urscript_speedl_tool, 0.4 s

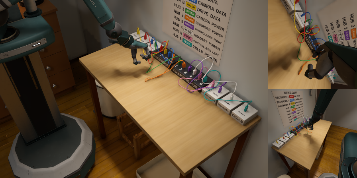R 9 812 1062, 21 93 -31, 83 0 55, 17, tips 17 24 106, 17 69 108, 6 43 74. Base. Camera 897, -3 68 73, 100 5 0

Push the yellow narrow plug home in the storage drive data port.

speedl(in_tool([0.000, 0.000, 0.000, 0.00, 0.00, 0.00]), a=5)
rq_move(211)
set_thumb([0.000, 0.000, 0.000])
set_index([0.000, 0.000, 0.000])
set_middle([0.000, 0.000, 0.000])
set_base([0.163, 0.000, -0.002])
